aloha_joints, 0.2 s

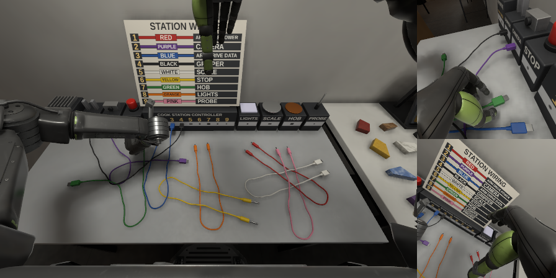R joints 118 16 -72 98 -97 106 -100, 427 2 1265, 0 0 -100, 100 0 0, 96, tips 15 -12 123, 21 106 124, 4 106 125, -13 107 122, -28 104 102. L joints 86 35 -116 99 -126 96 2, 508 273 865, 43 6 -90, 19 -98 2, 16, tips 15 -25 124, 15 -69 126, 6 -44 74, -10 -40 66, -22 -39 59. Torso joints 446. Base. Head 0 51. Camera 99 1 1408, 62 0 -78, 0 -100 0
[1.496, 0.607, -2.021, 1.725, -2.204, 1.682, 0.039, 0.17, 0.015, -0.025, 0.124, 0.015, -0.069, 0.126, 0.006, -0.044, 0.074, -0.010, -0.040, 0.066, -0.022, -0.039, 0.059, 2.058, 0.278, -1.256, 1.710, -1.691, 1.858, -1.751, 1.00, 0.015, -0.012, 0.123, 0.021, 0.106, 0.124, 0.004, 0.106, 0.125, -0.013, 0.107, 0.122, -0.028, 0.104, 0.102, 0.446, 0.000, 0.000, 0.000, 0.002, 0.897]

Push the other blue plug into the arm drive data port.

[1.480, 0.592, -2.024, 1.673, -2.205, 1.668, 0.029, 0.17, 0.015, -0.025, 0.124, 0.015, -0.069, 0.126, 0.006, -0.044, 0.074, -0.010, -0.040, 0.065, -0.021, -0.039, 0.060, 2.058, 0.278, -1.256, 1.709, -1.691, 1.857, -1.752, 1.00, 0.015, -0.012, 0.123, 0.021, 0.106, 0.124, 0.004, 0.106, 0.125, -0.013, 0.107, 0.122, -0.028, 0.104, 0.102, 0.445, 0.000, 0.000, 0.000, 0.002, 0.897]
